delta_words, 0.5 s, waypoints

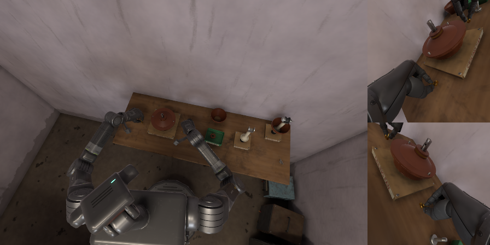R -1 1132 464, -2 99 13, -34 -13 93, 0, tips 15 40 124, 17 54 126, 6 44 65, -9 40 58, -21 40 52. L -286 1123 532, 9 99 10, -75 13 -65, 0, tips 15 -40 124, 17 -53 125, 6 -44 66, -10 -40 59, -21 -40 53. Base. Camera 1988, -1 91 42, 100 1 0

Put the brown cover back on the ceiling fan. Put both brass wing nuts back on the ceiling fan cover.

R left 6 up 76 away 4 cw 2t501510496i502491496m500501498r499503498l500502498 L right 20 up 79 away 5 cw 7t501492498i501508497m500499496r499498498l500499498 B500500500
